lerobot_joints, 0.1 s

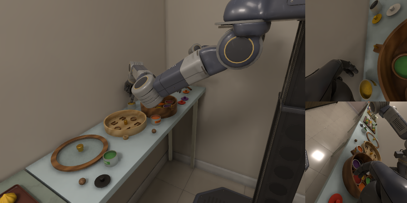R joints 75 68 -92 113 92 -66 -52, 392 -181 114, 14 -1 -99, 13 99 1, 73, tips 15 3 124, 23 91 126, 7 91 125, -10 41 66, -21 40 59. L joints 8 63 -67 57 47 -54 -12, 653 -12 70, 21 17 -96, -62 79 0, 73, tips 15 -3 124, 24 -91 126, 6 -91 125, -10 -40 66, -21 -39 60. Torso joints 622. Base. Camera 30 731 448, 50 -78 -39, -85 -52 -5
{"right_j1.pos": 75.0, "right_j2.pos": 68.1, "right_j3.pos": -92.1, "right_j4.pos": 112.5, "right_j5.pos": 91.8, "right_j6.pos": -65.5, "right_j7.pos": -52.0, "right_grip.pos": 76, "right_thumb_x.pos": 15.3, "right_thumb_y.pos": 2.6, "right_thumb_z.pos": 124.4, "right_index_x.pos": 23.5, "right_index_y.pos": 90.5, "right_index_z.pos": 125.8, "right_middle_x.pos": 6.6, "right_middle_y.pos": 90.8, "right_middle_z.pos": 125.4, "right_ring_x.pos": -9.6, "right_ring_y.pos": 40.8, "right_ring_z.pos": 65.8, "right_little_x.pos": -21.0, "right_little_y.pos": 39.6, "right_little_z.pos": 59.1, "left_j1.pos": 8.4, "left_j2.pos": 63.2, "left_j3.pos": -67.3, "left_j4.pos": 57.4, "left_j5.pos": 46.9, "left_j6.pos": -53.6, "left_j7.pos": -11.9, "left_grip.pos": 76, "left_thumb_x.pos": 15.3, "left_thumb_y.pos": -3.0, "left_thumb_z.pos": 124.3, "left_index_x.pos": 23.8, "left_index_y.pos": -90.9, "left_index_z.pos": 125.5, "left_middle_x.pos": 5.8, "left_middle_y.pos": -90.6, "left_middle_z.pos": 125.3, "left_ring_x.pos": -9.9, "left_ring_y.pos": -40.0, "left_ring_z.pos": 66.0, "left_little_x.pos": -20.8, "left_little_y.pos": -39.1, "left_little_z.pos": 59.7, "t1.pos": 621.8, "forward.pos": 0.0, "left.pos": 0.0, "turn_left.pos": 0.0}

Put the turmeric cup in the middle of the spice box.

{"right_j1.pos": 75.0, "right_j2.pos": 68.1, "right_j3.pos": -92.1, "right_j4.pos": 112.5, "right_j5.pos": 91.8, "right_j6.pos": -65.6, "right_j7.pos": -52.0, "right_grip.pos": 76, "right_thumb_x.pos": 15.4, "right_thumb_y.pos": 2.7, "right_thumb_z.pos": 124.5, "right_index_x.pos": 23.4, "right_index_y.pos": 90.7, "right_index_z.pos": 125.8, "right_middle_x.pos": 6.6, "right_middle_y.pos": 90.6, "right_middle_z.pos": 125.8, "right_ring_x.pos": -9.7, "right_ring_y.pos": 40.8, "right_ring_z.pos": 65.9, "right_little_x.pos": -21.6, "right_little_y.pos": 39.5, "right_little_z.pos": 58.4, "left_j1.pos": 8.2, "left_j2.pos": 62.8, "left_j3.pos": -67.4, "left_j4.pos": 56.8, "left_j5.pos": 46.7, "left_j6.pos": -53.0, "left_j7.pos": -12.1, "left_grip.pos": 68, "left_thumb_x.pos": 15.3, "left_thumb_y.pos": -9.0, "left_thumb_z.pos": 124.3, "left_index_x.pos": 23.8, "left_index_y.pos": -86.9, "left_index_z.pos": 125.5, "left_middle_x.pos": 5.8, "left_middle_y.pos": -85.6, "left_middle_z.pos": 125.3, "left_ring_x.pos": -10.7, "left_ring_y.pos": -40.2, "left_ring_z.pos": 66.2, "left_little_x.pos": -21.3, "left_little_y.pos": -39.2, "left_little_z.pos": 59.7, "t1.pos": 621.8, "forward.pos": 0.0, "left.pos": 0.0, "turn_left.pos": 0.0}
